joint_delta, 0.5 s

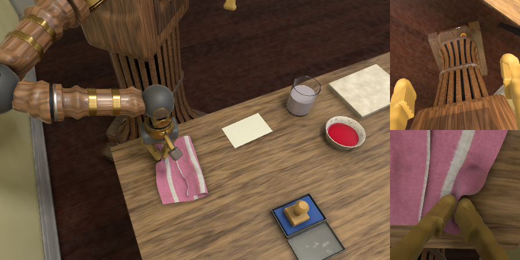R joints 121 89 36 126 76 76 -89, 290 -418 26, -7 -5 -100, -78 -62 9, 2. L joints 121 6 85 95 120 87 -93, 361 -50 294, 0 0 -100, 0 -100 0, 100. Torso joints 329. Camera 546 -746 709, -24 52 -82, 92 38 -3

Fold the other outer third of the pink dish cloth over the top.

R452240508400651554574502
